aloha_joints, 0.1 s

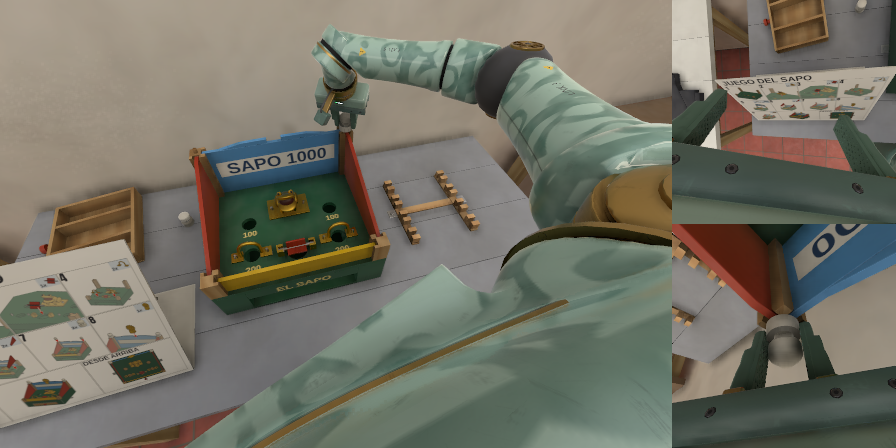R joints 79 48 -85 76 -150 96 -128, 572 -408 270, 26 -31 -92, 76 64 0, 32. L joints 102 56 -67 103 129 -132 -125, 482 324 539, 44 8 -90, -52 -79 -32, 110. Torso joints 516. Base. Head -34 54. Camera 78 -39 681, 48 -33 -81, -57 -82 0
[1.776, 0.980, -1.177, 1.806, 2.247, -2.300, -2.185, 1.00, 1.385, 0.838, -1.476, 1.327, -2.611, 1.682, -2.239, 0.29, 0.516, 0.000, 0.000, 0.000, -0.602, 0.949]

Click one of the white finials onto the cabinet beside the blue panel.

[1.777, 0.969, -1.179, 1.793, 2.245, -2.303, -2.186, 1.00, 1.367, 0.826, -1.474, 1.296, -2.598, 1.661, -2.246, 0.20, 0.516, 0.000, 0.000, 0.000, -0.601, 0.949]
